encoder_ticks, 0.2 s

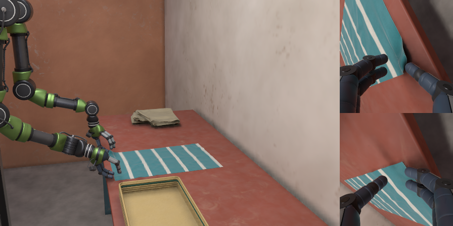R joints -23 -16 78 -100 -36 -44, 463 -150 838, 60 9 -80, -73 47 -49, 28, tips 0 -23 146, 12 22 147, -12 22 147. L joints 1 -8 83 3 -72 -44, 463 155 838, 51 -47 -72, -54 48 -69, 28, tips 0 23 145, 12 -22 147, -12 -22 147. Torso joints 807. Base. Camera 356 -1619 1539, 23 93 -28, 97 -24 0
1783,1863,2934,911,1634,1549,28,0,-23,146,12,22,147,-12,22,147,2057,1955,2996,2082,1225,1550,28,0,23,145,12,-22,147,-12,-22,147,807,0,0,2048

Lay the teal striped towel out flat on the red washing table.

1776,1841,2955,913,1628,1549,28,0,-23,146,12,21,147,-12,22,147,2080,1934,3022,2083,1219,1528,28,0,24,145,12,-22,146,-12,-22,146,807,0,0,2048
